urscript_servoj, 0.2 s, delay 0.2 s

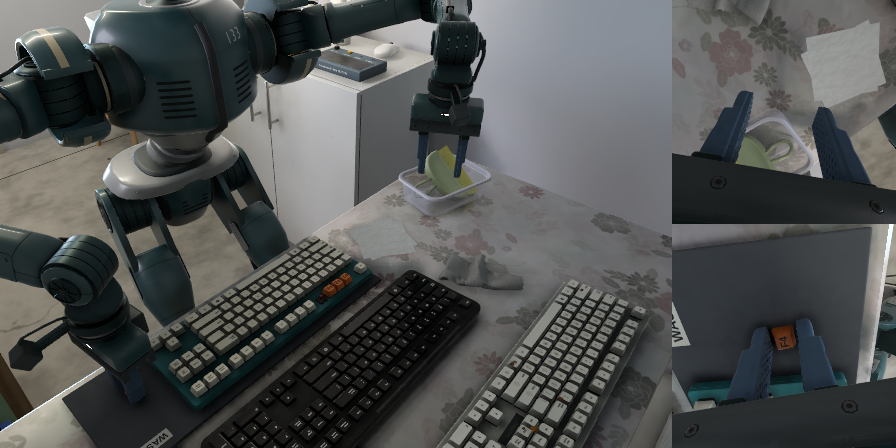R joints 91 68 -103 110 -94 78 -62, 415 -330 22, 0 1 -100, -97 -22 0, 22. L joints 112 51 -106 102 103 -88 -5, 459 239 163, 1 0 -100, -81 -58 -1, 50. Torso joints 272. Base. Camera 912 -395 599, -61 53 -59, 66 75 0
servoj([1.5801, 1.1949, -1.8011, 1.9116, -1.6397, 1.3567, -1.0739]) # right
rq_move(205) # right
servoj([1.9581, 0.8834, -1.8443, 1.7882, 1.8063, -1.5381, -0.0825]) # left
rq_move(139) # left
set_torso([0.272])
set_base([0.000, 0.000, 0.0000])

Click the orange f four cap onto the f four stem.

servoj([1.5680, 1.1907, -1.8060, 1.9043, -1.6473, 1.3422, -1.0748]) # right
rq_move(255) # right
servoj([1.9571, 0.8817, -1.8445, 1.7859, 1.8065, -1.5382, -0.0832]) # left
set_base([0.000, 0.000, 0.0001])
